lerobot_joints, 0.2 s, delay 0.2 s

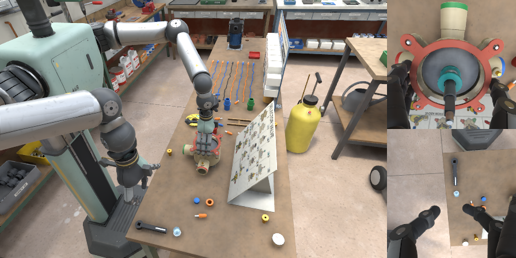R joints 123 56 -123 121 -76 13 60, 453 -300 291, 1 1 -100, -1 100 0, 36, tips 0 -28 145, 23 99 133, 0 26 147, -23 101 131. L joints 94 18 -119 82 -63 6 63, 577 116 129, 2 1 -100, 3 100 1, 126, tips 0 72 146, 23 -70 147, 0 -74 146, -23 -70 148. Torso joints 819. Base. Camera 722 -619 857, -21 73 -65, 97 23 -5
{"right_j1.pos": 123.1, "right_j2.pos": 56.1, "right_j3.pos": -123.0, "right_j4.pos": 120.9, "right_j5.pos": -76.4, "right_j6.pos": 12.5, "right_j7.pos": 60.4, "right_grip.pos": 29, "right_thumb_x.pos": 0.0, "right_thumb_y.pos": -27.9, "right_thumb_z.pos": 144.9, "right_index_x.pos": 23.0, "right_index_y.pos": 98.7, "right_index_z.pos": 132.6, "right_middle_x.pos": 0.0, "right_middle_y.pos": 26.1, "right_middle_z.pos": 146.7, "right_ring_x.pos": -23.0, "right_ring_y.pos": 101.0, "right_ring_z.pos": 130.7, "left_j1.pos": 93.9, "left_j2.pos": 18.1, "left_j3.pos": -118.5, "left_j4.pos": 81.7, "left_j5.pos": -63.1, "left_j6.pos": 6.3, "left_j7.pos": 62.7, "left_grip.pos": 100, "left_thumb_x.pos": 0.0, "left_thumb_y.pos": 71.8, "left_thumb_z.pos": 145.6, "left_index_x.pos": 23.0, "left_index_y.pos": -70.4, "left_index_z.pos": 147.3, "left_middle_x.pos": 0.0, "left_middle_y.pos": -74.4, "left_middle_z.pos": 145.8, "left_ring_x.pos": -23.0, "left_ring_y.pos": -70.0, "left_ring_z.pos": 147.9, "t1.pos": 818.7, "forward.pos": 0.0, "left.pos": 0.0, "turn_left.pos": 0.0}

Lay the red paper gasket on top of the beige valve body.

{"right_j1.pos": 123.1, "right_j2.pos": 56.1, "right_j3.pos": -123.0, "right_j4.pos": 120.9, "right_j5.pos": -76.4, "right_j6.pos": 12.6, "right_j7.pos": 60.4, "right_grip.pos": 29, "right_thumb_x.pos": 0.0, "right_thumb_y.pos": -27.6, "right_thumb_z.pos": 144.8, "right_index_x.pos": 23.0, "right_index_y.pos": 102.8, "right_index_z.pos": 128.6, "right_middle_x.pos": 0.0, "right_middle_y.pos": 26.7, "right_middle_z.pos": 146.7, "right_ring_x.pos": -23.0, "right_ring_y.pos": 103.2, "right_ring_z.pos": 128.5, "left_j1.pos": 93.1, "left_j2.pos": 17.9, "left_j3.pos": -118.7, "left_j4.pos": 81.2, "left_j5.pos": -62.7, "left_j6.pos": 5.8, "left_j7.pos": 62.5, "left_grip.pos": 90, "left_thumb_x.pos": 0.0, "left_thumb_y.pos": 64.6, "left_thumb_z.pos": 148.6, "left_index_x.pos": 23.0, "left_index_y.pos": -66.9, "left_index_z.pos": 148.5, "left_middle_x.pos": 0.0, "left_middle_y.pos": -70.0, "left_middle_z.pos": 147.4, "left_ring_x.pos": -23.0, "left_ring_y.pos": -67.8, "left_ring_z.pos": 148.6, "t1.pos": 818.6, "forward.pos": 0.0, "left.pos": 0.0, "turn_left.pos": 0.0}
